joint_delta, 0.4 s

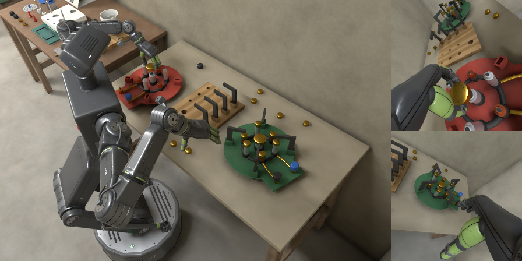R joints 62 108 -23 133 -76 82 -145, 297 -360 1154, 1 1 -100, 100 -1 1, 96, tips 15 -12 123, 21 106 124, 4 106 125, -13 107 122, -28 104 102. L joints 87 99 -90 119 112 -57 -43, 339 362 959, 1 1 -100, -57 82 0, 45, tips 15 -17 124, 24 -77 125, 7 -77 125, -10 -43 56, -22 -42 51. Torso joints 409. Base. Camera 36 -1053 2082, 22 61 -76, 91 -41 -6

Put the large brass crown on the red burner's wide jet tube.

R502502496502499497500500 L498500476500510514472485t502475495i499513498m500513497r500500500l500500500 T501 B500500500
